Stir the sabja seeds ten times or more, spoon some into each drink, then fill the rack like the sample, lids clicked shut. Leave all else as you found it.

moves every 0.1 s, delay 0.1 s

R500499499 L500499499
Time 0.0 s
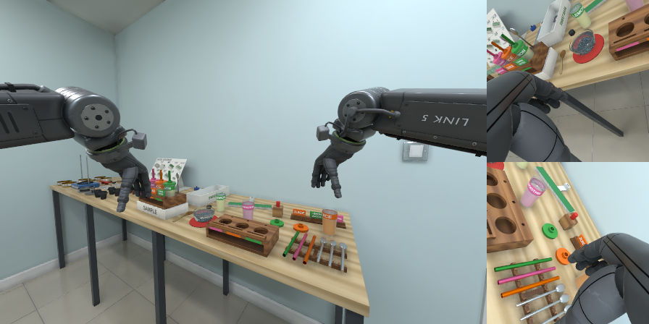C505 R552525353500600500493500600081t513490603i518589604m503590605r489590602l476588586e587509267 L439530343500600500507500400081t513510603i518411604m503410605r489410602l476412586e408510255 E496504

R500498499 L500498499
R500495499e499496501 L500496499e500496501
R500491499e500492501 L500491499e500492501
R500486498e500486501 L500486499e500486501
R500481498e500481501 L500480498e500481501
R500475499e499476501 L500475499e500476501
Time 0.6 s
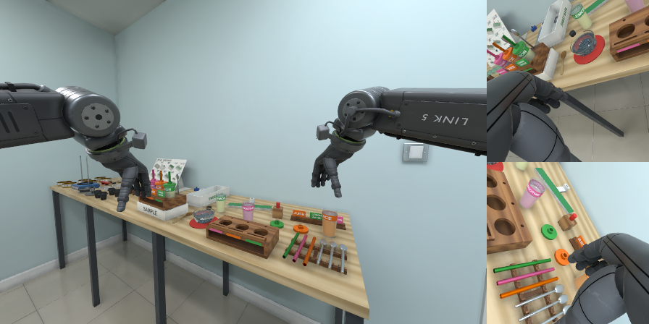C505 R552525353500600500493500600081t513490603i518589604m503590605r489590602l476588586e587509267 L439530343500600500507500400081t513510603i518411604m503410605r489410602l476412586e408510255 E496504

R500470499e498473502 L500470499e501473501
R500466499e497471502 L500466499e502471502
R500466499e497471502 L500467499e502471502
R500467499e498471502 L500467499e502471502
R500470499e499472501 L500470498e501471501
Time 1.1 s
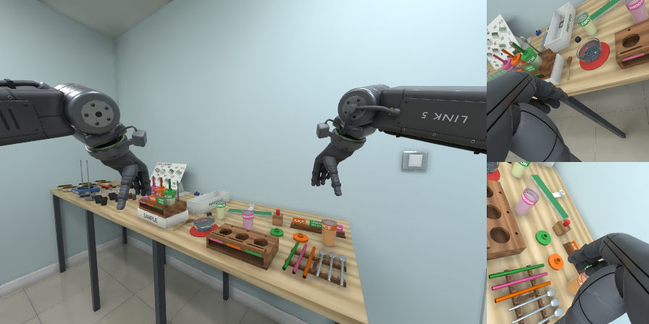C505 R552524353500600500493500600081t513490603i518589604m503590605r489590602l476588586e587508268 L439528343500600500507500400081t513510603i518411604m503410605r489410602l476412586e408509255 E496504

R500471499e500472501 L500471498e501472501
R500471498e499472501 L500471498e500472501
R500472498e500472501 L500472499e500472501
R500471498e500472501 L500471499e500472501
R500471499e499472501 L500471499e501472502
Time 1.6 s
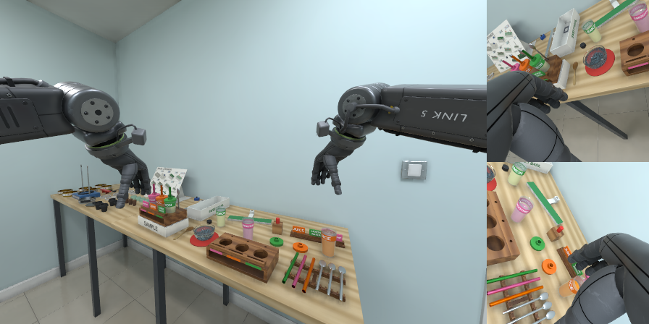C505 R552524353500600500493500600081t513490603i518589604m503590605r489590602l476588586e587508268 L438528343500600500507500400081t513510603i518411604m503410605r489410602l476412586e408509255 E496504

R500471499e499472501 L500471499e501472501
R500472499e499472501 L500472499e500472501
R500471499e500472501 L500471499e500472501
R500471499e500472501 L500471499e500472501
R500470499e499472501 L500470498e501472501
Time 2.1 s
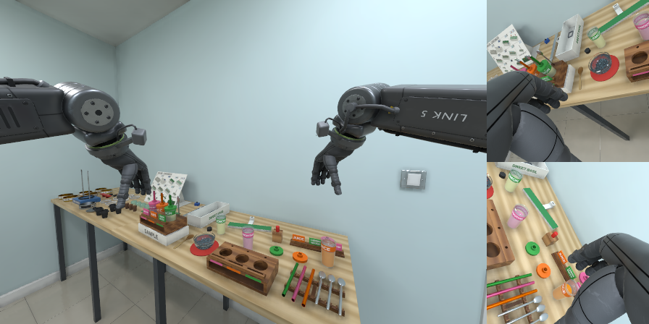C505 R552524353500600500493500600081t513490603i518589604m503590605r489590602l476588586e587508268 L438528343500600500507500400081t513510603i518411604m503410605r489410602l476412586e408509255 E496504

R500471499e499472501 L500471498e501472501
R500472498e500472501 L500472498e500472501
R500472498e500472501 L500472499e500472501
R501471498e500472501 L500471499e500472502
R501472499e500472501 L500472499e500472501
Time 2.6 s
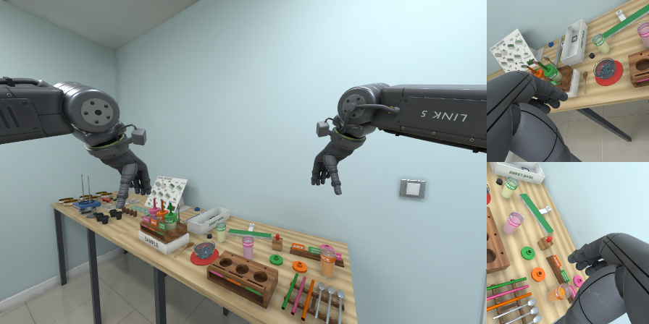C505 R552524353500600500493500600081t513490603i518589604m503590605r489590602l476588586e587508268 L438528343500600500507500400081t513510603i518411604m503410605r489410602l476412586e408509255 E496504

R500470499e499472502 L500471499e501472501
R500471499e499472502 L500471499e501472501
R500471499e499472501 L500471498e501472501
R500472498e499472501 L500471498e500472501
R500472498e500472501 L500472498e500472501
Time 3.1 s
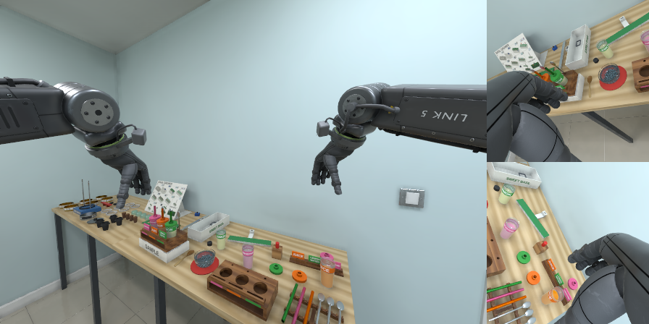C505 R552524353500600500493500600081t513490603i518589604m503590605r489590602l476588586e587508268 L438528343500600500507500400081t513510603i518411604m503410605r489410602l476412586e408509255 E496504

R500471498e500472501 L500472499e500472502
R500471499e500472501 L500472499e500472502
R500472499e500472501 L500472499e500472502
R500474499e500472501 L500473499e500472501
R500477498e502473500 L500477498e499473500
